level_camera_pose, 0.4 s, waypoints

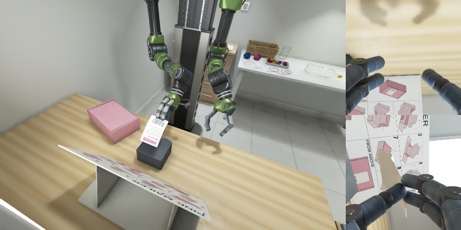R -18 420 481, -41 10 -91, -4 -99 -9, 0, tips 0 -5 142, 12 6 145, -12 6 144. L 227 492 498, -26 83 -49, 84 -6 -54, 45, tips 0 31 145, 12 -30 147, -12 -30 147. Base. Camera 619, 5 64 77, 100 -7 0
R496605370459510409496401491000t500500500i500500500m500500500 L557623375474583451584494446045t500500500i500500500m500500500 B500500500

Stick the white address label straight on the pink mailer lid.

R484605381460511409496401489000t500519489i500480489m500482490 L545625381458577452589524460066t500511500i500489500m500489500
